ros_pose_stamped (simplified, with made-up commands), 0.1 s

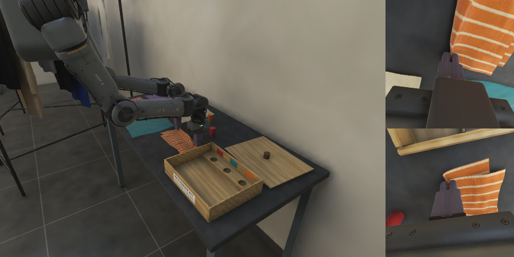R 502 -87 793, 0 0 -100, -98 -22 0, 2. L 467 119 784, 0 0 -100, -98 -22 0, 2. Base. Camera 136 -971 1402, 31 82 -48, 93 -36 1
right_pose: {position: {x: 0.5019, y: -0.0873, z: 0.7934}, orientation: {x: 0.780, y: -0.626, z: 0.000, w: 0.000}}
right_gripper: {position: 0.0022}
left_pose: {position: {x: 0.4667, y: 0.1190, z: 0.7837}, orientation: {x: 0.780, y: -0.625, z: 0.000, w: 0.000}}
left_gripper: {position: 0.0022}
base: {forward: 0.0000, left: 0.0000, turn_left: 0.000}

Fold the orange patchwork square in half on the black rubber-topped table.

right_pose: {position: {x: 0.4966, y: -0.0885, z: 0.8039}, orientation: {x: 0.780, y: -0.626, z: 0.000, w: 0.001}}
right_gripper: {position: 0.0003}
left_pose: {position: {x: 0.4598, y: 0.1179, z: 0.7947}, orientation: {x: 0.781, y: -0.625, z: 0.001, w: -0.001}}
left_gripper: {position: 0.0000}
